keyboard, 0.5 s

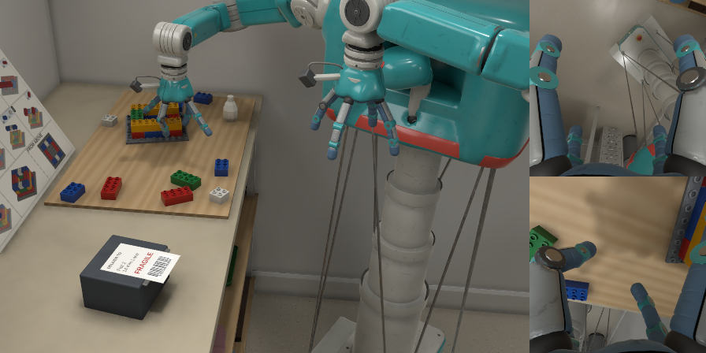R -187 644 1297, 0 100 2, 54 -1 84, 54, tips 0 -37 124, 96 0 108, 0 30 124, -95 0 110. L 164 452 892, 0 100 0, -83 0 56, 126, tips 0 73 123, 73 0 123, 0 -73 123, -73 0 123. Base. Camera 1541, 2 51 86, 100 -4 0

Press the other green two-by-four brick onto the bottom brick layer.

R> d23 f11 s85 x25 thumb 0 7 -2 index -1 0 0 middle 0 -6 -3
